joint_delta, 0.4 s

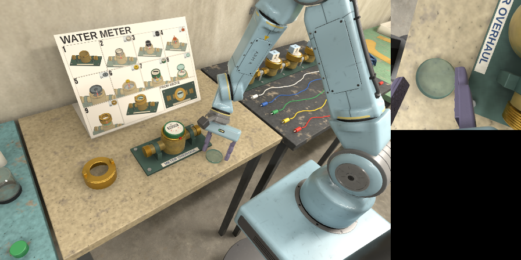R joints -5 35 9 132 41 40 14, 376 174 25, -26 47 -84, 86 50 1, 60. Torso joints 532. Camera 27 544 579, 54 -48 -69, -58 -81 11

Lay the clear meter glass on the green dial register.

R500510506502516486492500
